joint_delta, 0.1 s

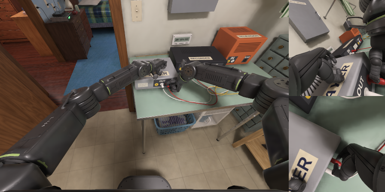R joints 83 39 -100 76 96 -52 133, 620 -140 35, 24 82 -52, 5 -55 -83, 2, tips 13 29 89, 15 48 91, 6 38 52, -8 36 46, -18 36 42. L joints 68 6 -72 54 68 -19 4, 688 -117 103, 30 -46 -83, -66 53 -53, 11, tips 15 -23 88, 14 -57 91, 5 -36 63, -8 -34 56, -18 -33 50. Torso joints 742. Base. Head 0 50. Camera 125 0 530, 64 0 -77, 0 -100 0

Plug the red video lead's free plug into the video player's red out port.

R497482507466511495480498t505518490i505481485m500500500r500500500l500500500 L490492498483513519481509t503510501i500500500m500500500l500500500 B500500500 E500500
